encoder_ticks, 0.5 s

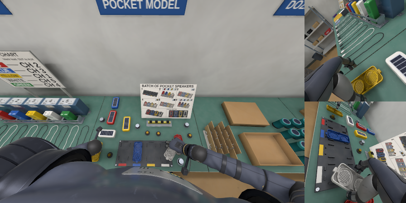R joints 19 49 -80 116 18 -36 15, 275 -90 73, 0 -1 -100, 44 90 -1, 53, tips 15 13 124, 23 81 125, 6 81 126, -10 43 56, -22 42 51. L joints -34 55 -26 117 4 -91 148, 171 426 65, 0 0 -100, 15 -99 0, 82, tips 15 2 125, 24 -96 126, 6 -95 125, -10 -40 66, -22 -39 59. Torso joints 880. Base. Camera 121 14 802, 57 11 -81, 20 -98 0
2264,2608,1140,3363,2254,1643,2223,53,15,13,124,23,81,125,6,81,126,-10,43,56,-22,42,51,1662,2678,1756,3381,2088,1013,3729,82,15,2,125,24,-96,126,6,-95,125,-10,-40,66,-22,-39,59,880,0,0,2048

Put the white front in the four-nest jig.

2478,2555,942,3311,2527,1698,1935,38,16,36,121,23,70,124,6,69,123,-10,43,56,-22,42,50,1693,2647,1744,3323,2096,1027,3739,82,15,2,125,24,-96,126,6,-95,125,-10,-40,66,-21,-39,59,880,0,0,2048
